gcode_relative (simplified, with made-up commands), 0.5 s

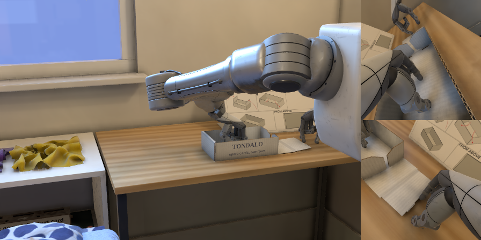R 627 -211 788, -29 21 -93, 93 30 -22, 27, tips 14 21 134, 15 80 135, 7 47 80, -11 44 71. L 660 90 778, 0 0 -100, -10 99 0, 32, tips 13 -13 134, 17 -77 134, 7 -47 79, -11 -44 70. Base. Camera -709 713 1305, 92 -28 -27, -29 -96 -1

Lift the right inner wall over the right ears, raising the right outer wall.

T1 G91 G1 X-0.2 Y11.1 Z29.4 A0.0 B0.0 C0.0 S27.8
T1 M100 (index) 1.0 1.0 0.7
T2 G91 G1 X0.1 Y-0.3 Z0.0 A0.0 B0.0 C0.0 S35.8
